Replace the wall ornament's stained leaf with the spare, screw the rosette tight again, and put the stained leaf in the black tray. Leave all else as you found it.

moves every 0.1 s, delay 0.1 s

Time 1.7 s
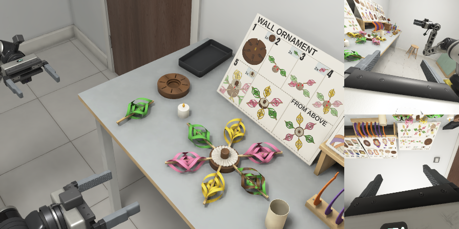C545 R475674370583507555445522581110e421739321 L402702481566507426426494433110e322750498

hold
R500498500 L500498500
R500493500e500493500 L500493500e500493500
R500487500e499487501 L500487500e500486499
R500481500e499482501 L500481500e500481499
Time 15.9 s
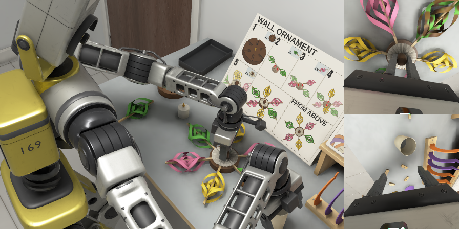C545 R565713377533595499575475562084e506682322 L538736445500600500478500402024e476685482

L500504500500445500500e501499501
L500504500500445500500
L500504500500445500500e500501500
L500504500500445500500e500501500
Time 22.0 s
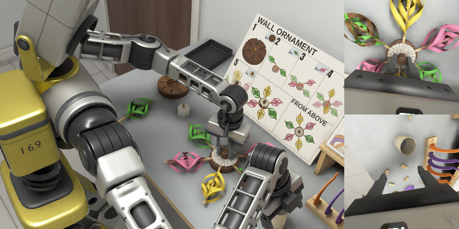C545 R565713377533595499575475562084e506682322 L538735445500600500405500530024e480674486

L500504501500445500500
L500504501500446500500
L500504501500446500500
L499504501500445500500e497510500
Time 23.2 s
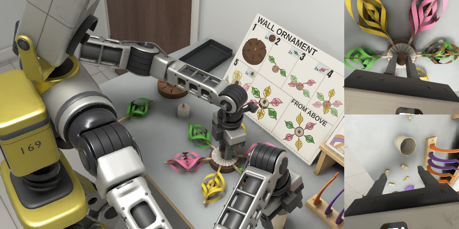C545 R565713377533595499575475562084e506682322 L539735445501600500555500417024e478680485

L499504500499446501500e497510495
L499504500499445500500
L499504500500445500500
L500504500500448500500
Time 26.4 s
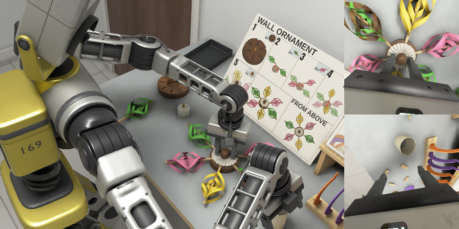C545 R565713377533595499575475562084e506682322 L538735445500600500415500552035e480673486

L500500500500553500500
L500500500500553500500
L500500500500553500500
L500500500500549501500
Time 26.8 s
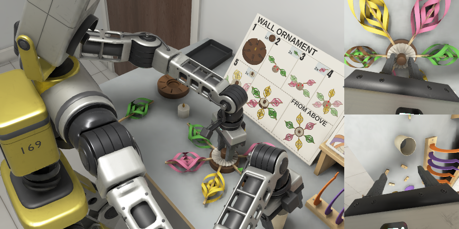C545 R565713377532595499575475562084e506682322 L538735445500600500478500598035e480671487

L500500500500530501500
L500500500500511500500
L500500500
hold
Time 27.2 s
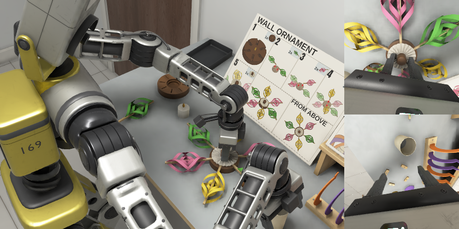C545 R565713377532595499575475562084e506682322 L538735445500600500516500599035e480671487

L500500500500499500464
L500500500
hold
hold
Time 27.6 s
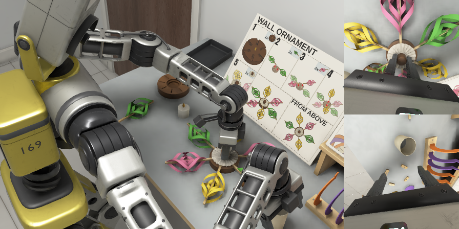C545 R565713377532595499575475562084e506682322 L538735445500600500515500599025e480671487

L500500500500499500500
L500502500500492500500
L500504500500483500500
L500504500500467500500
L500504500500453500500
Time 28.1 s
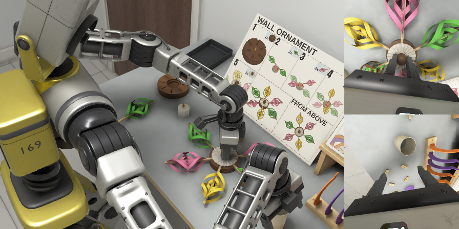C545 R565713377533595499575475562084e506682322 L538735445500600500496500600025e480671486

L500504500500446500500
L500504500500445500500e498508500
L500504501500445500500e498509500
L500504501500445500500
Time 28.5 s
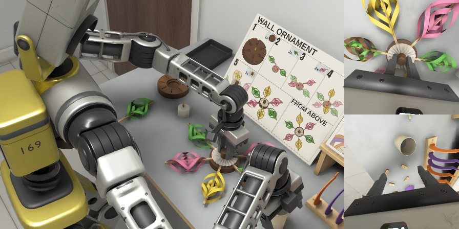C545 R565713377532595499575475562084e506682322 L538735445500600500426500567025e480673486

L500504501500445500500
L500504501500445500500
L500504501500444500500
L500504501500444500500
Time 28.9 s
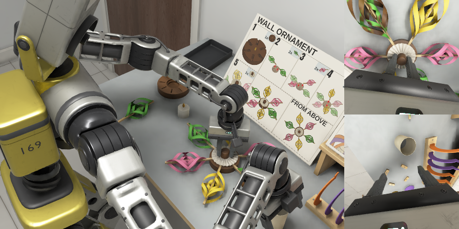C545 R565713377533595499575475562084e506682322 L538735445500600500400500492025e480674486

L500504501500445500500
L499504501500445500500
L499504501500445500500e499509498
L499504501500445501500e498509497
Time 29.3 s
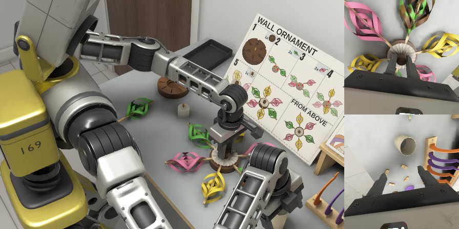C545 R565713377533595499575475562084e506682322 L539735445501600499439500421025e479676486

L499504501500445501500e498508497
L499504500500445501500
L499504500500445501500
L499504500500445501500
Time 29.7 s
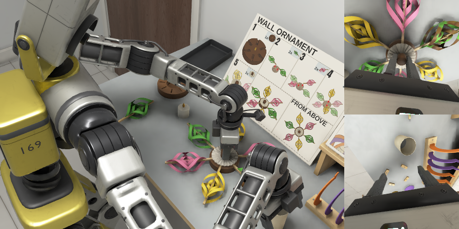C545 R565713377533595499575475562084e506682322 L539735445501600500516500401025e478679485

L499504500500444500500
L499504500500444500500
L499504500500445501500
L499504500500445501500
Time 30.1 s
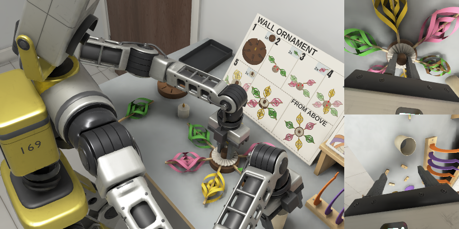C545 R565713377533595499575475562084e506682322 L539735445501600500584499445025e478681484

L499504500500445500500e497510495
L499504500500448500500e497511495
L500504500500460500500
L500503500500474500500
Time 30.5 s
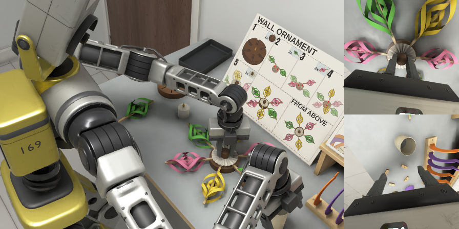C545 R565713377532595499575475562084e506682322 L538735445500600501598499519025e477684483

L500502500499487500500
L500500500500496500510
hold
L500500500500500500500
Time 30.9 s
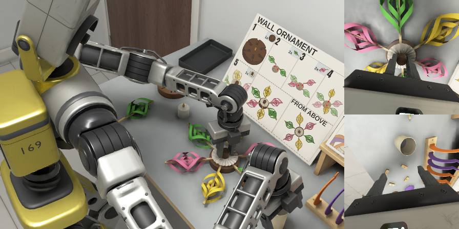C545 R565713377532595499575475562084e506682322 L538735445500600501594500535035e477684482

hold
L500500500500504500500
L500500499500522500500
L500500500500542500500
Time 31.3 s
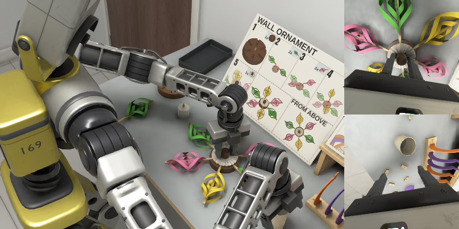C545 R565713377533595499575475562084e506682322 L538735445500600500598500522035e477683483

L500500500500551500500
L500500500500553500500
L500500500500553500500
L500500500500553500500
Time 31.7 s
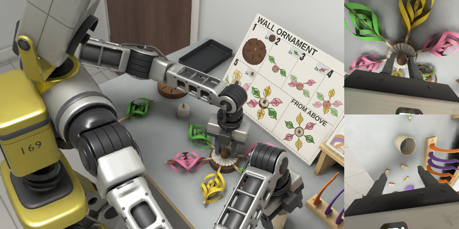C545 R565713377533595499575475562084e506682322 L538735445501600500584500446035e478681485

L500500500500553500500
L500499500500553500500
L500500500500553501500
L500500500500553501500e500497500
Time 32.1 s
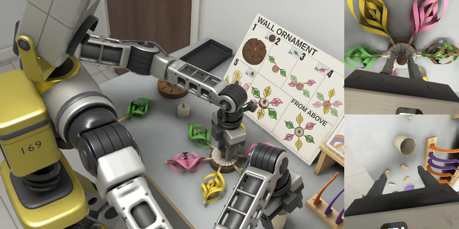C545 R565713377533595499575475562084e506682322 L538735445500600500520500402035e479678486

L500500500499553500500
L500500500499553500500
L500500500500553500500
L500500500500553500500
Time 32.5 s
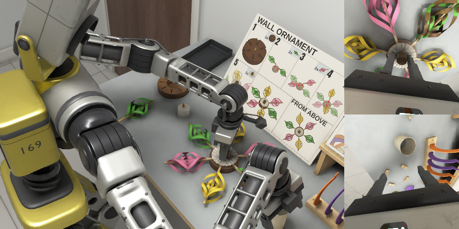C545 R565713377533595499575475562084e506682322 L538735445500600500443500418035e479676486

L500500500500553500500
L500500500500552500500
L500500500500553500500
L500500500500553500500
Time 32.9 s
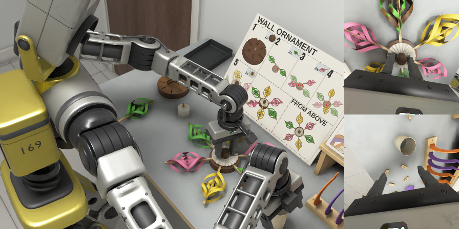C545 R565713377532595499575475562084e506682322 L538735445500600500401500484035e480674486

L500500500500553500500
L500500500500553500500
L500500500500553500500
L500500500500553500500e500500500
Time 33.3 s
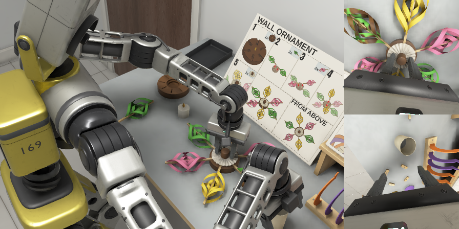C545 R565713377532595499575475562084e506682322 L538735445500600500420500560035e480672487

L500500500500553500500
L500500500500553501500
L500500501500553501500
L500500500500549500500
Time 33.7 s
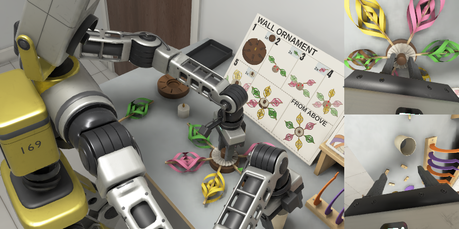C545 R565713377533595499575475562084e506682322 L538735445500600500487500599035e480671487

L500500500500531500500
hold
hold
hold
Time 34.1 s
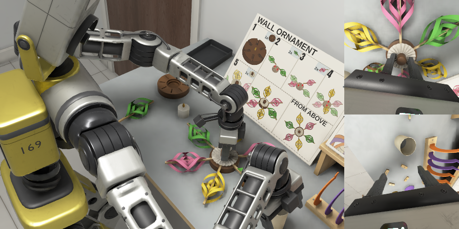C545 R565713377532595499575475562084e506682322 L538735445500600500515500599035e480671487

L500500500500500500465
hold
hold
hold
L500501500500496500500
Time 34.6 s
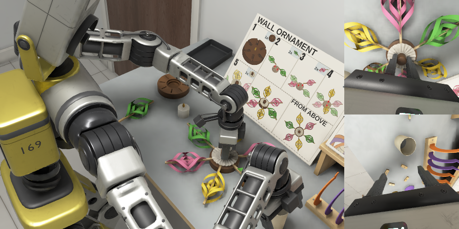C545 R565713377532595499575475562084e506682322 L538735445500600500515500599024e480671487

L500503500500488500500
L500505500500475500500
L500505500500459500500
L500505500500449500500
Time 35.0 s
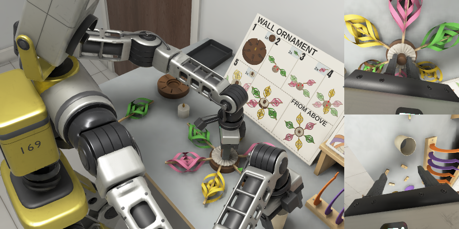C545 R565713377533595499575475562084e506682322 L538735445500600500487500599024e480671486

L500505500500445500500
L500505501500445500500e498509500
L500505501500445500500
L500505501500445500500
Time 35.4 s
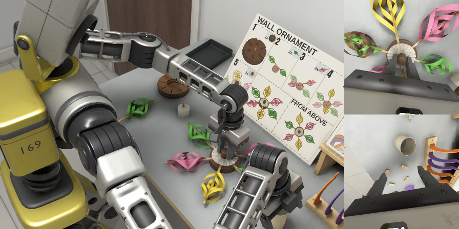C545 R565713377533595499575475562084e506682322 L538735445500600500419500559024e480673486

L500505501500445500500
L500504501500445500500
L500504501500445500500
L500504501501445500500
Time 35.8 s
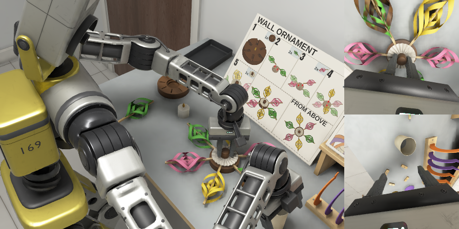C545 R565713377533595499575475562084e506682322 L539735445500600499402500481024e480674486

L499504501501445500500
L499504501500445500500
L499504501500445500500e497511499
L499504501500445500500e498510498
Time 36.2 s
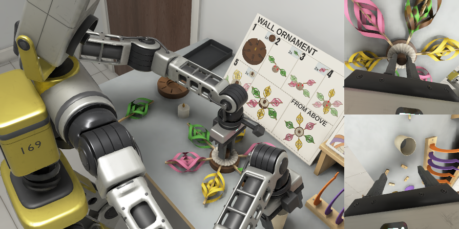C545 R565713377533595499575475562084e506682322 L539735445500600499447500415024e479677486

L499504500500445501500e498507497
L499504500500445501500
L499504500500445500500
L499504500500445500500
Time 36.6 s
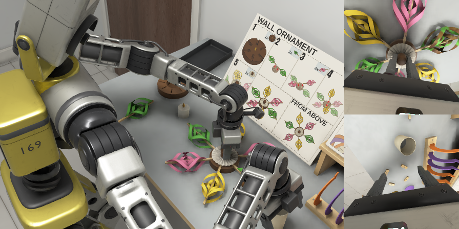C545 R565713377533595499575475562084e506682322 L539735445501600500526500403024e478679485

L499504500500445501500
L499504500500445501500
L499504500500445500500
L499504500500445500500
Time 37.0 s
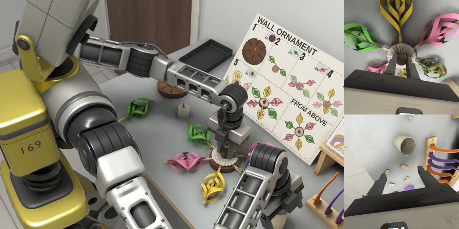C545 R565713377533595499575475562084e506682322 L539735445501600500589500454024e478681484

L499504500499445500500e497512495
L500504500500453500500
L500504499500467500500
L500503500500481500500
